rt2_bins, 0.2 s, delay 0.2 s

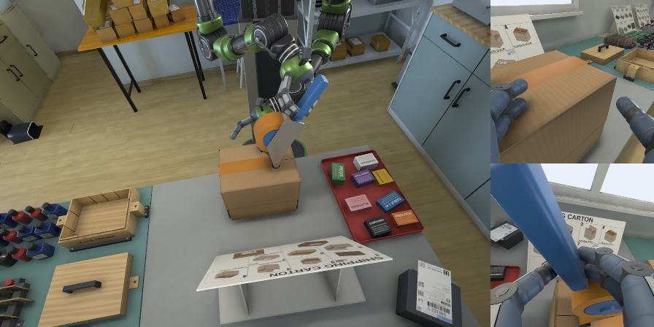R 523 120 1177, 92 8 -40, 20 -93 29, 16, tips 0 -18 145, 12 13 145, -12 18 146. L 463 -41 991, 86 -45 -24, -48 -87 -11, 99, tips 0 59 145, 12 -56 147, -12 -59 146. Base. Camera 1024 84 1611, -59 -15 -79, -12 99 -11

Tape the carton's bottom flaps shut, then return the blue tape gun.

0 123 149 127 122 127 127 252 128 128 128 128 128 128 128 128 128 128 128 128 128 128 128 61 128 128 128 128 128 128 128 128 128 128 128 128
